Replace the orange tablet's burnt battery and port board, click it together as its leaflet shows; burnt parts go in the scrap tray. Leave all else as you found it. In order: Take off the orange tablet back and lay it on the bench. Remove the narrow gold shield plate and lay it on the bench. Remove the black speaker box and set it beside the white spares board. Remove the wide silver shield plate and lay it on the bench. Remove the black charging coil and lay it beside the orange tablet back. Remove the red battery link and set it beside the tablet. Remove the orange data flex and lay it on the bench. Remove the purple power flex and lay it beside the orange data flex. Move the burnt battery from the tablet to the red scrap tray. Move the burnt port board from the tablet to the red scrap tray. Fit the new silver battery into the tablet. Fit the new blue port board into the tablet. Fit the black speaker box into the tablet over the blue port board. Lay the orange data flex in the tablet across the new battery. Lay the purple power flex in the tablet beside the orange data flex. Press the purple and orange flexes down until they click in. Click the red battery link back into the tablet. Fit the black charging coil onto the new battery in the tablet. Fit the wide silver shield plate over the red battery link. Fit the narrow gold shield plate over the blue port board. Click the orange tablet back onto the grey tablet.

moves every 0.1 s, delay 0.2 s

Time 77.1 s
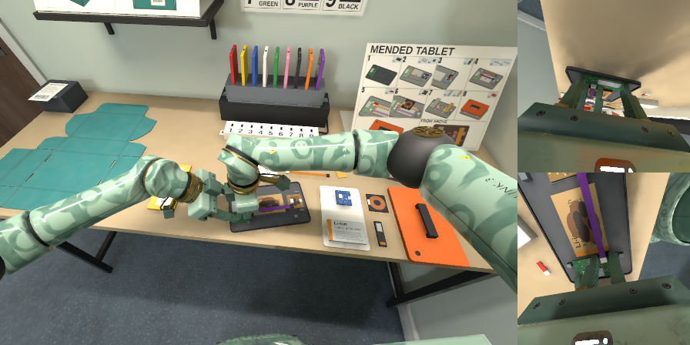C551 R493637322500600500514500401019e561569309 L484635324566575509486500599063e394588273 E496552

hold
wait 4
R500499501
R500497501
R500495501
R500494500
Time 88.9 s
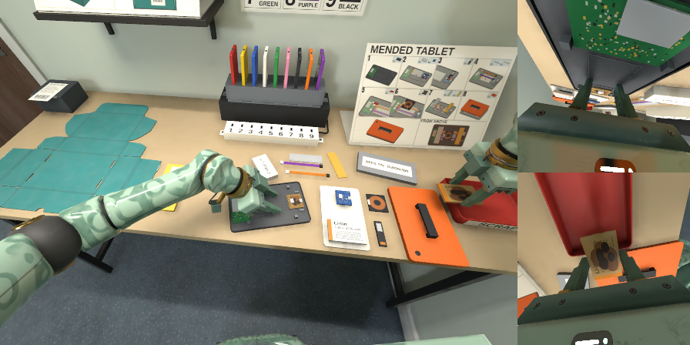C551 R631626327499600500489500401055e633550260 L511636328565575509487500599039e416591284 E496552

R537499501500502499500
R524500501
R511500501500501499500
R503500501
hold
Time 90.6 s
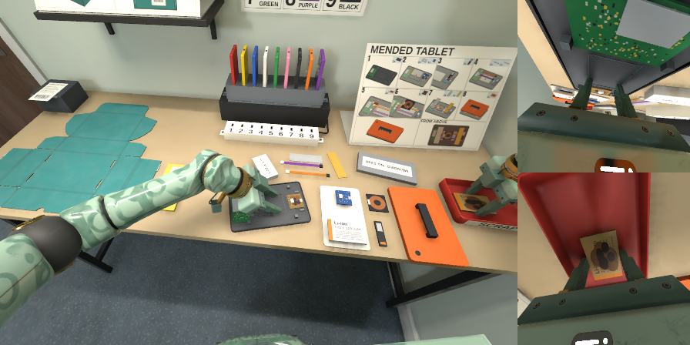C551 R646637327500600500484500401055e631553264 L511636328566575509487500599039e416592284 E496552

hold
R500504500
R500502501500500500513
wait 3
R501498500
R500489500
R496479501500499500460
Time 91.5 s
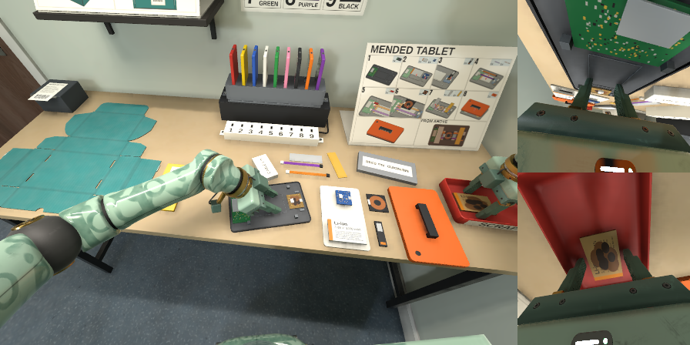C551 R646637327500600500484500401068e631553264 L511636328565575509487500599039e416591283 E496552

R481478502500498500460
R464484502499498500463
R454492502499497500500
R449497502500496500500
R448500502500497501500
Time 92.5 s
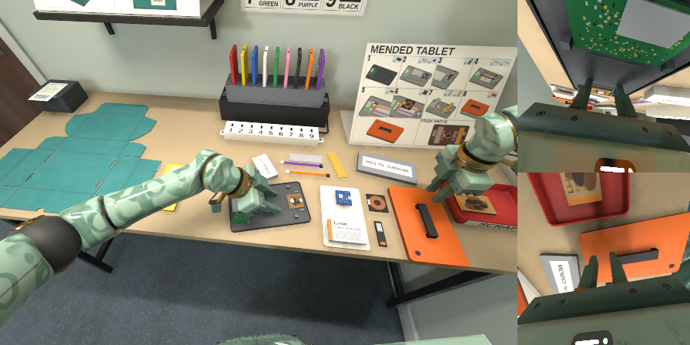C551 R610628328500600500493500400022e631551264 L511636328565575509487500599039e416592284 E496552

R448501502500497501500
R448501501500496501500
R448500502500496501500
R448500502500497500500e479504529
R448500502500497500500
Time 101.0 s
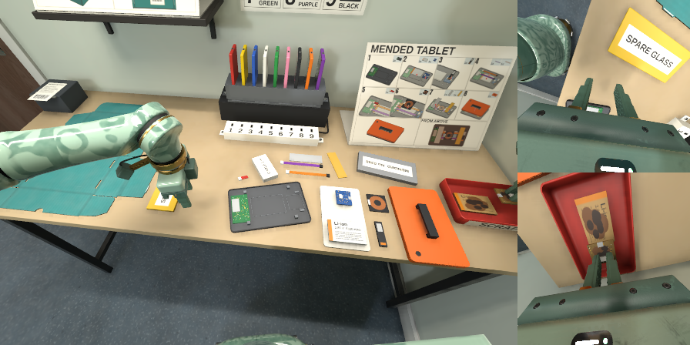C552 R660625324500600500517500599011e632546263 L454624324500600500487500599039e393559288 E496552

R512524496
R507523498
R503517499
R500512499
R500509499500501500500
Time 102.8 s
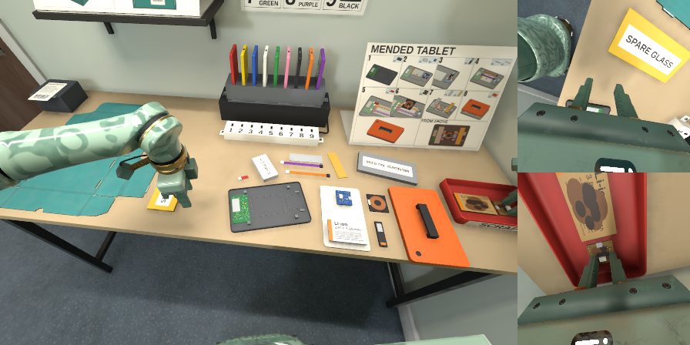C551 R666637323500600500518500598022e629552269 L454624324500600500487500599039e393559288 E496552

R486477497500511500540
R473482496500522500540
R463490495500530500500
R457496493500535500500
R454499493500537500500
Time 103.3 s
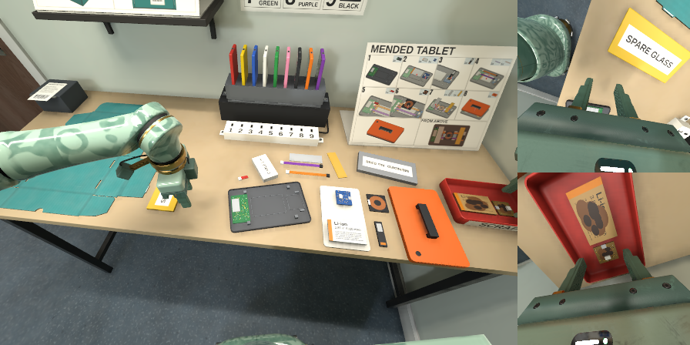C551 R658628322500600500539500592068e634546258 L454624324500600500487500599039e393559288 E496552

R453499493500538500500
R453500493500538501500
R454500493501537501500
R454500493501537501500
R453500493500537501500
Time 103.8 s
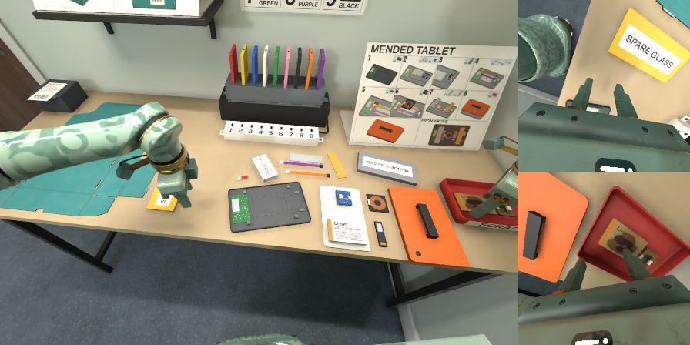C552 R633628318500600500589500546068e635546251 L454624324500600500487500599039e393559288 E496552

R453500493500537501500
R453500493500537501500
R454500493500537501500e497498513
R454499493500537501500
R453499494500537500500
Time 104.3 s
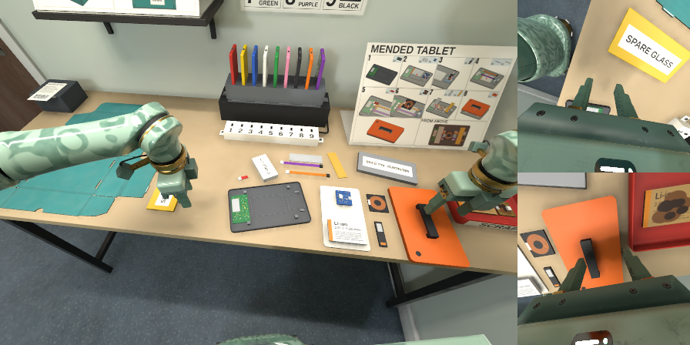C552 R610628315500600500599500486068e635546253 L454624324500600500487500599039e393559288 E496552

R453500493500537500500
R453500493500538501500
R453499493501538501500
R453500493500537501500e487504528
R454500493500537501500
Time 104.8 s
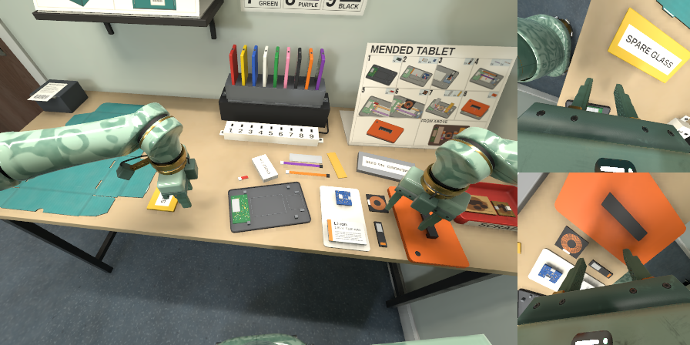C552 R585628312500600500567500426068e632547264 L454624325500600500487500599039e393559288 E496552

R455499494500536501500
R457499493500534501500
R466499494500527501500
R477500496500519501500
R488500498500510501500
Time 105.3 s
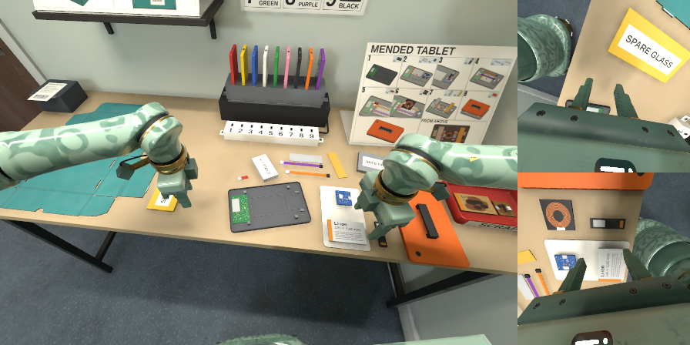C552 R561628309500600500506500400068e623551279 L454624324500600500487500599039e393559288 E496552

hold
hold
hold
hold
R498509497
R496518494500501499500
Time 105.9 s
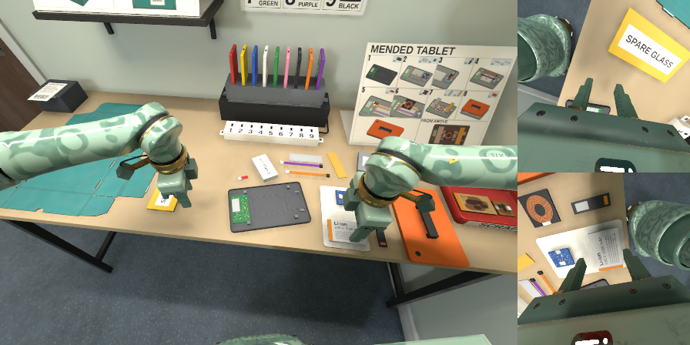C552 R555628308500600500489500401068e619554283 L454624324500600500487500599039e393559288 E496552

R496519495
R498514498e497504503
R499508499
R500502499
hold
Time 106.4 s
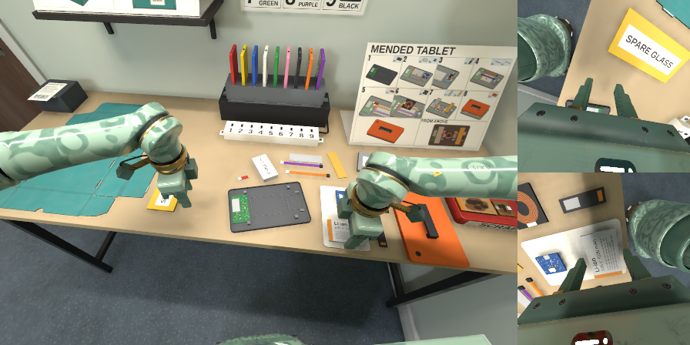C552 R553635306500600500488500401068e617557285 L454624324500600500487500599039e393559288 E496552

hold
R500499500500500500460
R500499500500500500460
R500500500500500500460
R500500499500500500490
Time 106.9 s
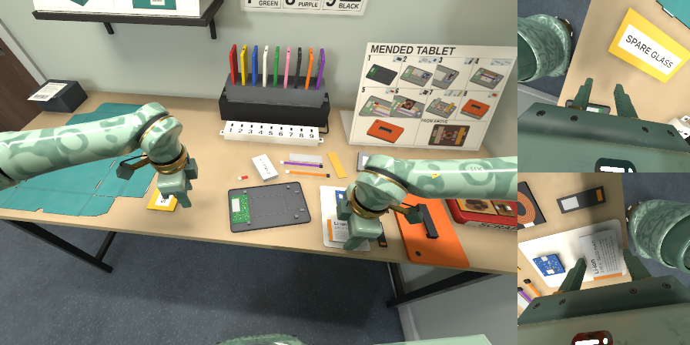C552 R553636306500600500488500401062e617557285 L454624324500600500487500599039e393559288 E496552

R500500499500500500490
R500500500500500500490
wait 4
R500489500
R497479501
R483479507500497500500
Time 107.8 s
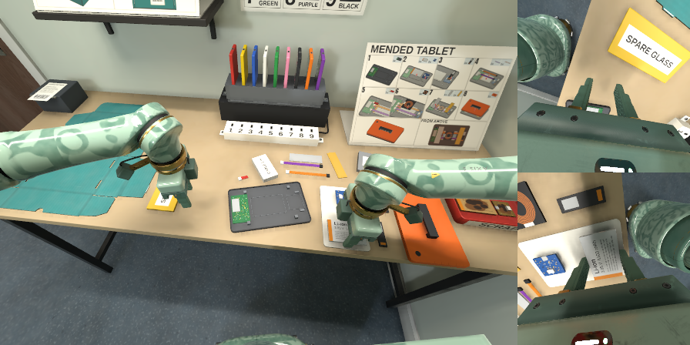C552 R553635306500600500488500401055e617557285 L454624324500600500487500599039e393559288 E496552

R468484513500494500500
R458491518500494500500
R455496519500493501500
R454499518500493501500e459501528
R454499518501493501500
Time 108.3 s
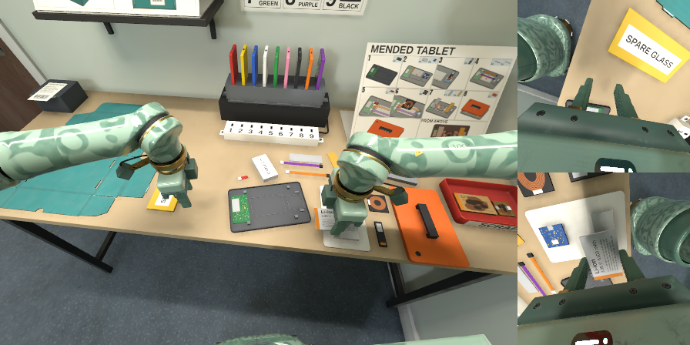C552 R539627313501600500495500400055e604556297 L454624324500600500487500599039e393559288 E496552

R454499519501493500500
R455499519500493500500
R457501518501493501500
R462504516501493501500
R476509510
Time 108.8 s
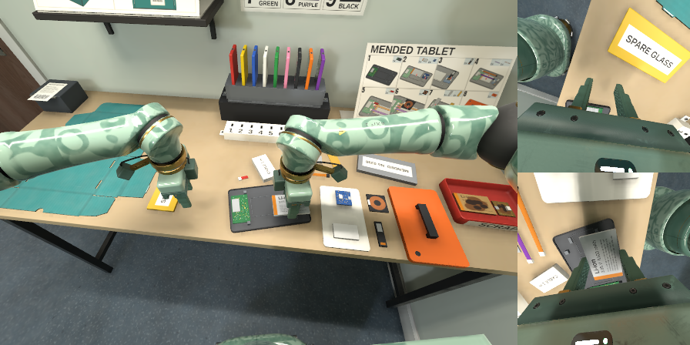C552 R517627322501600499507499400055e585556307 L454624324500600500487500599039e393559288 E496552

R491513504
R499509500
hold
R500500499
hold
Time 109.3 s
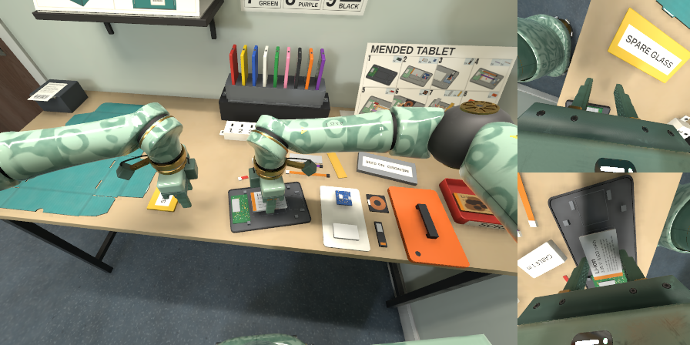C552 R506632327500600500513500401055e573560309 L454624324500600500487500599039e393559288 E496552

hold
hold
hold
R500504500
R500509501
R500510500
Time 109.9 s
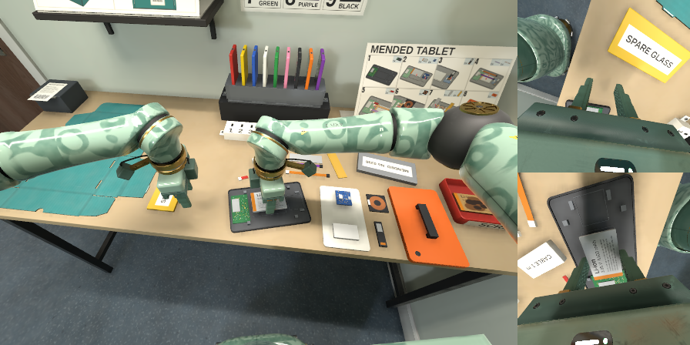C552 R506632327500600500513500401055e573560309 L454624324500600500487500599039e393559288 E496552

R501508500
R501507500
R500506500
R500505499
R500506499
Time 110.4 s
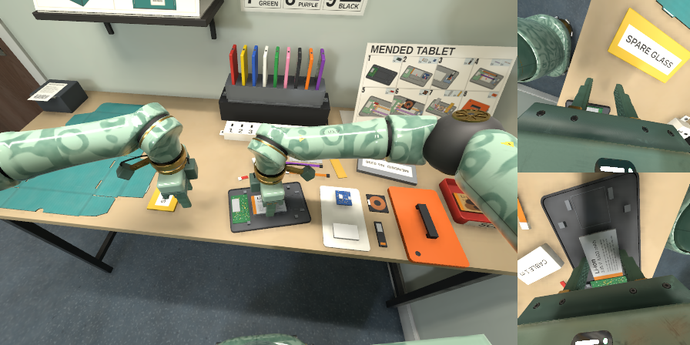C552 R507637328500600500513500401055e573563309 L454624324500600500487500599039e393559288 E496552

R500509499
R500510499
R500506499
R500501499
R500500499
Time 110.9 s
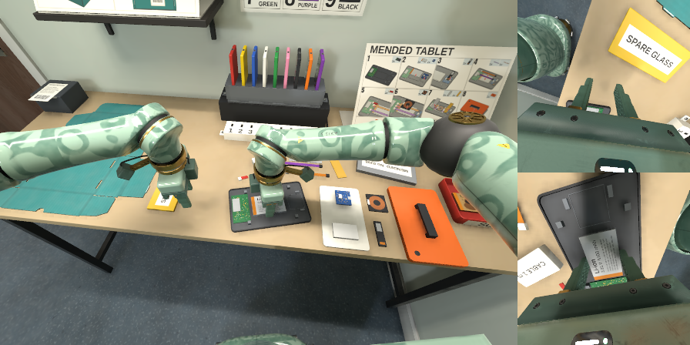C551 R506638328500600500513500401055e572563309 L454624325500600500487500599039e393560288 E496552

hold
hold
hold
R500504499
R500507499
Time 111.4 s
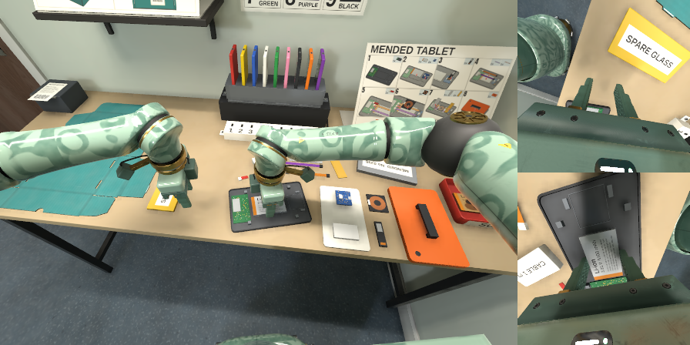C552 R507638327500600500513500401055e573563309 L454624324500600500487500599039e393559288 E496552

R500510499
R500512499
R500513499
R500512499
R500507499
R500501499
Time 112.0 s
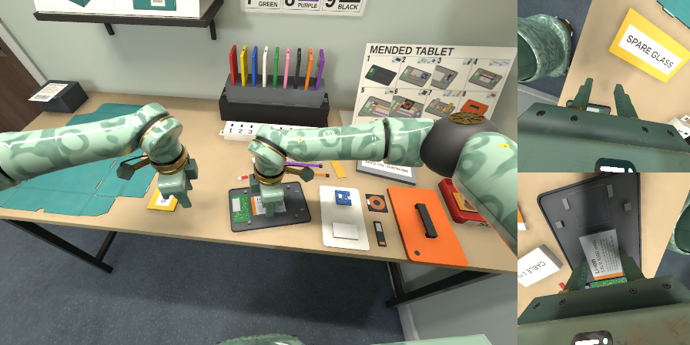C551 R506638328500600500513500401055e572563309 L454624325500600500487500599039e393560288 E496552

R500500499
hold
hold
hold
R500500500500500500513
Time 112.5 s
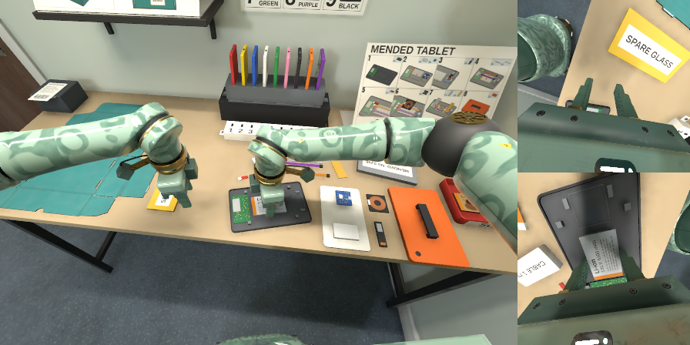C551 R507638327500600500513500401055e573563309 L454624324500600500487500599039e393559288 E496552

hold
hold
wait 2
R501493500
R501487500500500500460
R501490500500500500460
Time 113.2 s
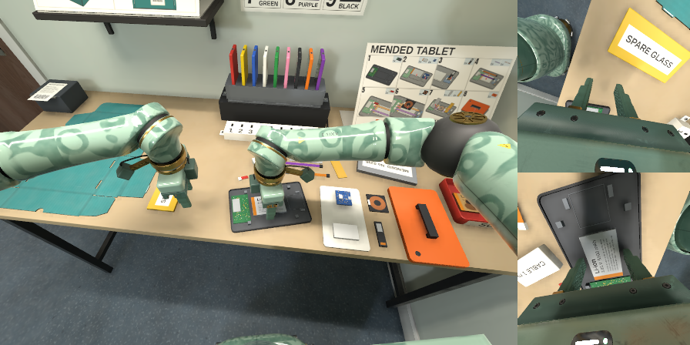C552 R507638327500600500513500401068e573563309 L454624324500600500487500599039e393559288 E496552

R500497499500500500460
R500500499500500500468
hold
hold
hold
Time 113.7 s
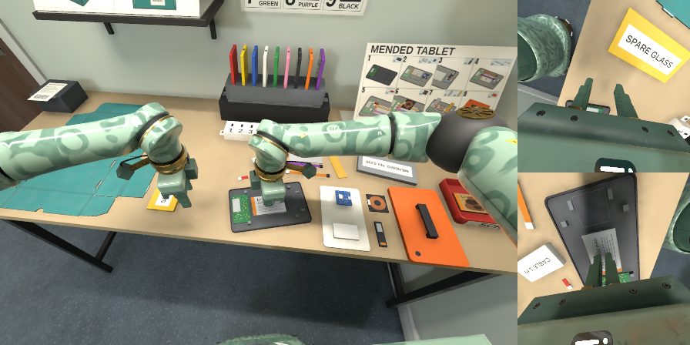C552 R507634328500600500513500401000e573561309 L454624324500600500487500599039e393559288 E496552

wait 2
R500503500
R500506500
R500508499
R500508499
R500508500
R500511500
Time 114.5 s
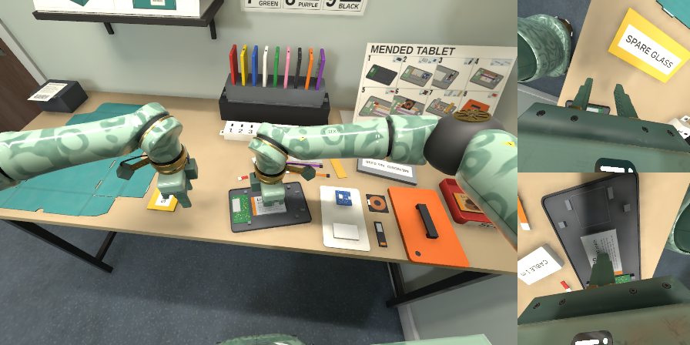C551 R507637328500600500513500401000e573563309 L454624325500600500487500599039e393559288 E496552

R500512500
R500511500
R500507500
R500502500
R500497500
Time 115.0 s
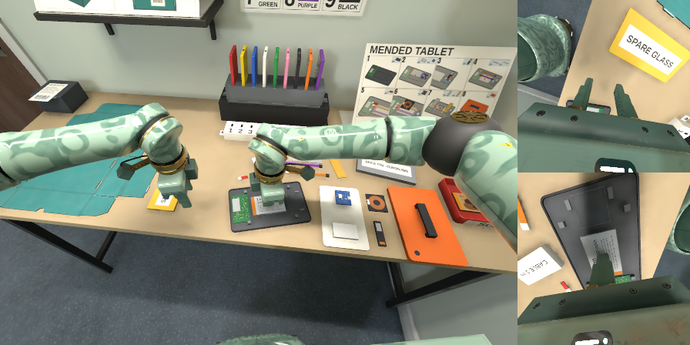C551 R507637328500600500513500401000e573563309 L454624325500600500487500599039e393560288 E496552

R500494500
R500494499
hold
hold
hold
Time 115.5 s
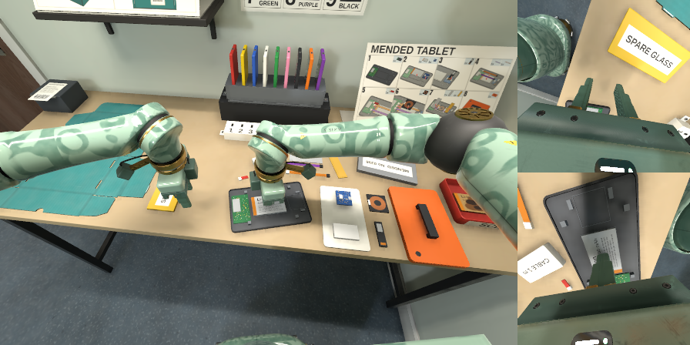C551 R507635328500600500513500401000e573562309 L454624325500600500487500599039e393559288 E496552

R502488500500500500540
R507478500500500500540
R524481502500503500537
R542491504500506500500
R551496506500508500500
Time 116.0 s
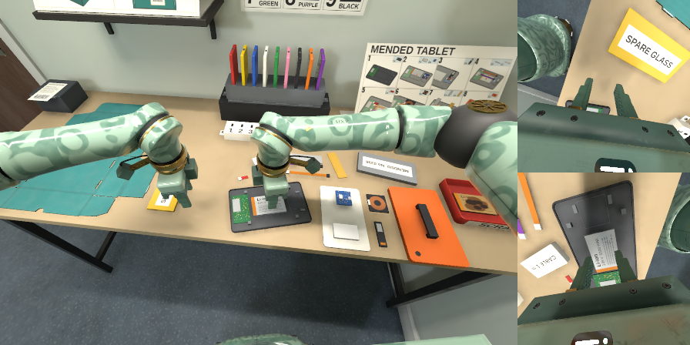C551 R512629328500600500512500401056e579558309 L454624325501600500487500599039e394559288 E496552

R553498506500508500500e542491485
R553499505500508499500
R553499504499508499500
R551498505499507500500
R548499505500507500500
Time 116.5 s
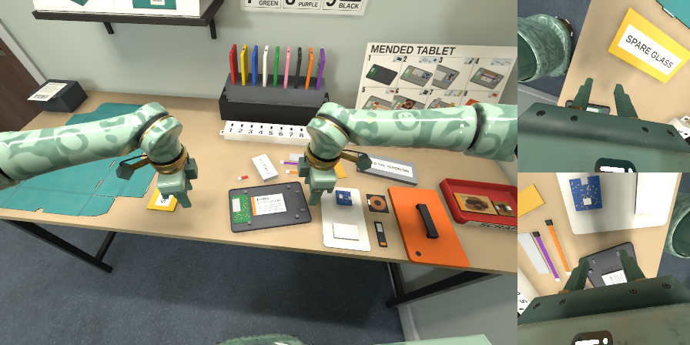C552 R537627330500600500498500400056e597554302 L454624324500600500487500599039e393559288 E496552

R537499503500505499500
R524499502500503499500
R512499501
R504500500500501500500
hold
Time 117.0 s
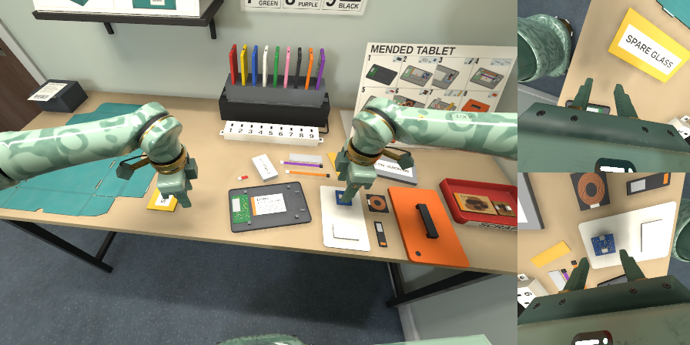C552 R556627332500600500489500401056e612553291 L454624324500600500487500599039e393559288 E496552

hold
hold
R499509498500501500466
R498519497
R498520498
R499515499
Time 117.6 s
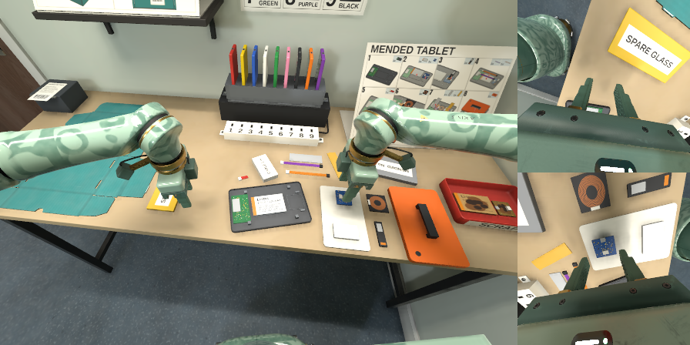C551 R556630332500600500487500401026e612555291 L454624324500600500487500599039e393559288 E496552

R499508499
hold
R500500499500500499478
hold
R500501499500500500500
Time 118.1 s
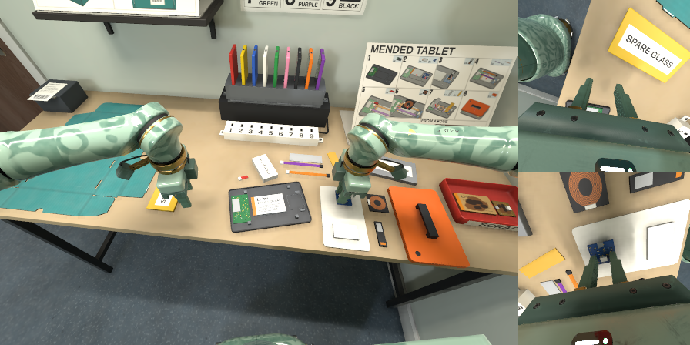C551 R556635331500600500487500401016e610557292 L454624324500600500487500599039e393559288 E496552

hold
hold
hold
R499489499
R495479499
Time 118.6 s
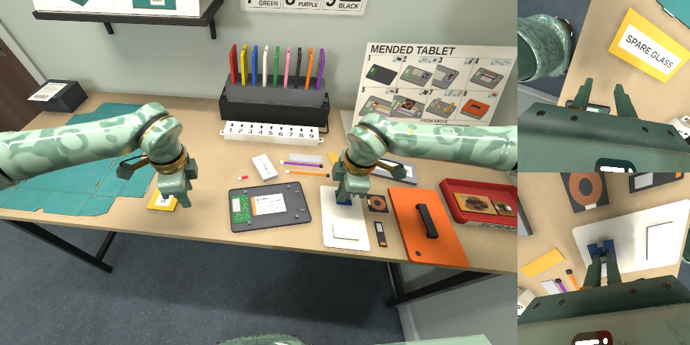C551 R556635331500600500487500401011e611557292 L454624324500600500487500599039e393559288 E496552

R479478499500496500500
R462486498500491500500
R452493497500488500500e468497524
R449498496500488500500
R450500497500489500500
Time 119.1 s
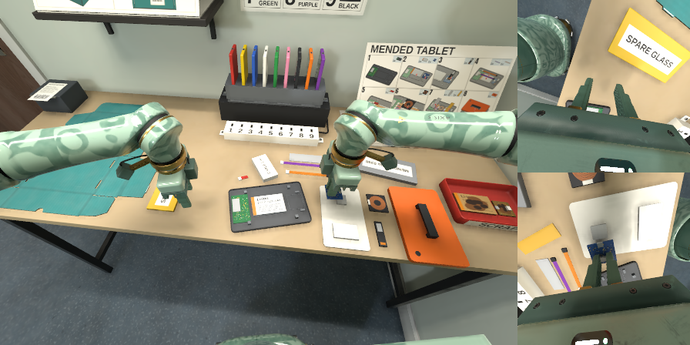C552 R542627331500600500499500400011e603554298 L454624324500600500487500599039e393559288 E496552

R455503497500489501500
R471509498
R488513499
R498510499
hold
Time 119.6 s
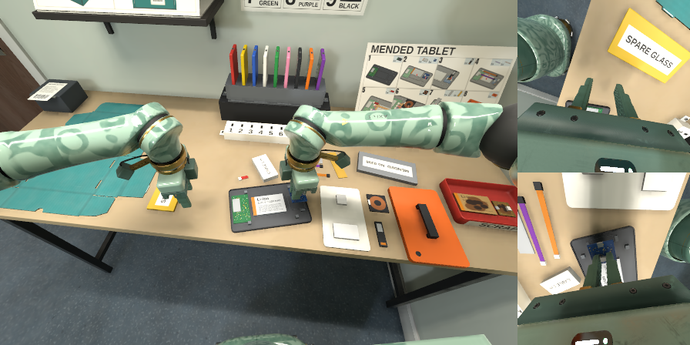C552 R523631330500600500513500401011e588557306 L454624324500600500487500599039e393559288 E496552

R500499499500499500500
hold
hold
R500500500
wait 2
R501505499501501500500
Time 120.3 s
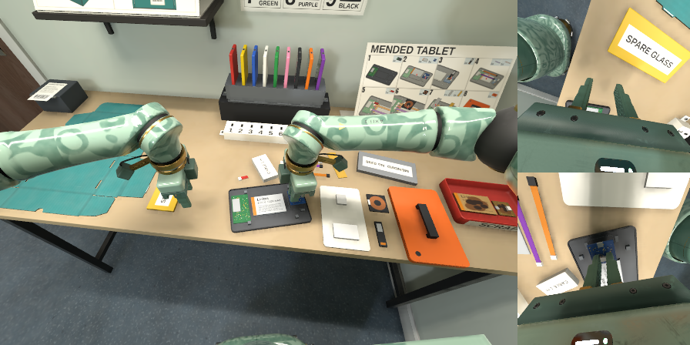C552 R523632330500600500513500401011e588558306 L454624324500600500487500599039e393559288 E496552

R501510499
R501510500
R501508500
R500507499
R500506499
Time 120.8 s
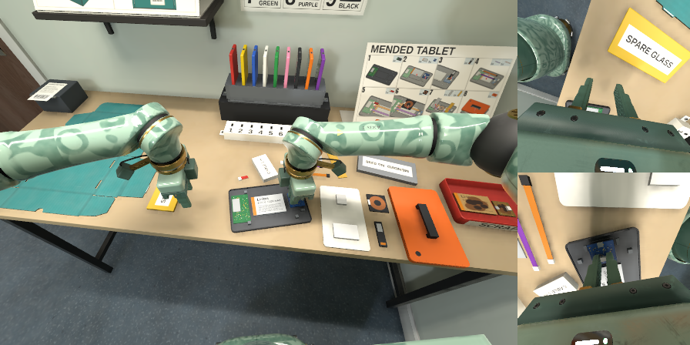C552 R524636330500600500513500401011e587560305 L454624324500600500487500599039e393559288 E496552

R500506500
R500509500
R500511500
R500513500
R501509499
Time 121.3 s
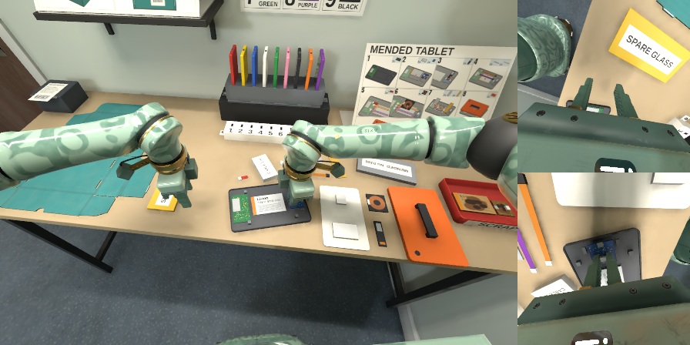C551 R523637331500600501513501401011e587561306 L454624325500600500487500599039e393560289 E496552

R501504499
R500502499
hold
hold
hold
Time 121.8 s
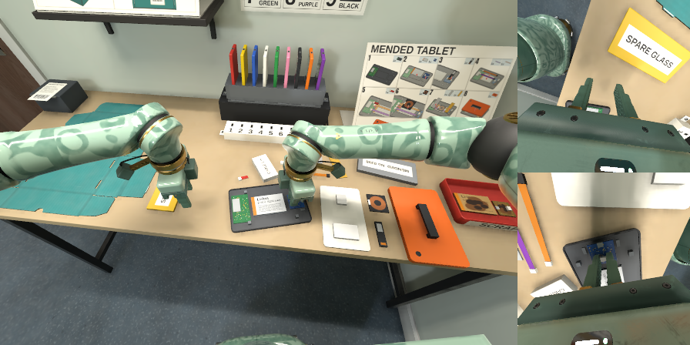C551 R523637330500600500513500401011e587561305 L454624324500600500487500599039e393559288 E496552

R500500500
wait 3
R500500500500500500511
hold
R500499499
R501491499
R502480498500501500540
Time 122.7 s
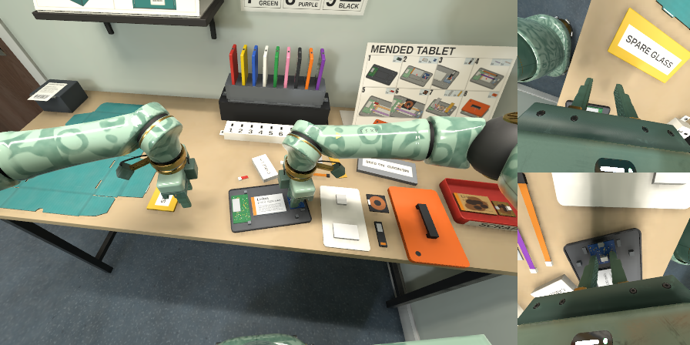C552 R524637330500600500513500401022e587561305 L454624324500600500487500599039e393559288 E496552

R515478493500502500540
R532482486500504500524
R545489481500506500500
R549496479500507500500
R550500478500507499500
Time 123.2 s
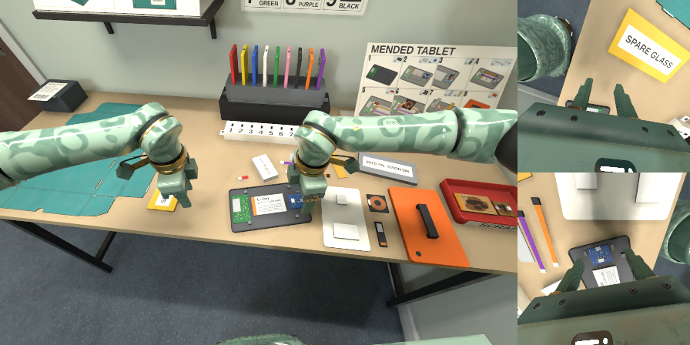C552 R533628326500600501508501400076e600555300 L454624324500600500487500599039e393559288 E496552

R550500478499507499500
R551500478499507500500
R551500478499507500500
R549501478500507499500
R546503479500507499500
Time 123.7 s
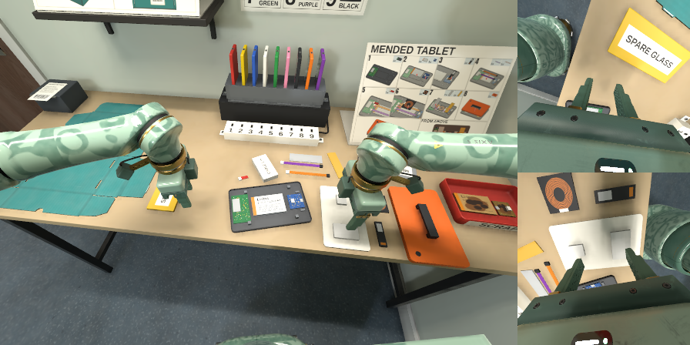C552 R557628315500600501497501400076e619553284 L454624324501600500487500599039e393559288 E496552

R532509485
R515515493
R504513499
Re499499503
hold
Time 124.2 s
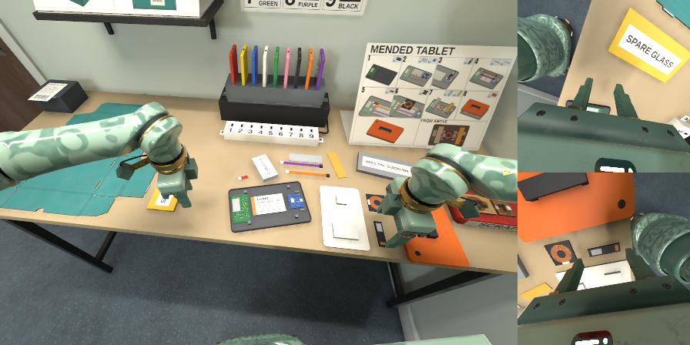C551 R576632306500600501488501401076e630552267 L454624324500600500487500599039e393559288 E496552

R500499499
hold
hold
R500507499499501500500
R500514498
